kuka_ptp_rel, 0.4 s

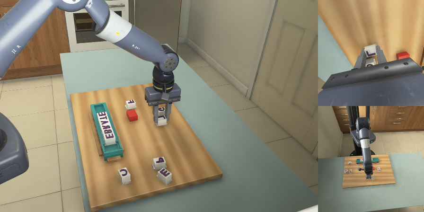R joints 19 58 66 0 55 94, 586 -179 47, 1 0 -100, -92 39 -1, 31. Torso joints 515. Base. Camera 25 -729 623, 59 59 -56, 73 -68 5

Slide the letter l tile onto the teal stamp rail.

PTP_REL {A1 0.08, A2 -3.30, A3 0.25, A4 0.00, A5 3.06, A6 -1.33}
GRIP(21.9)
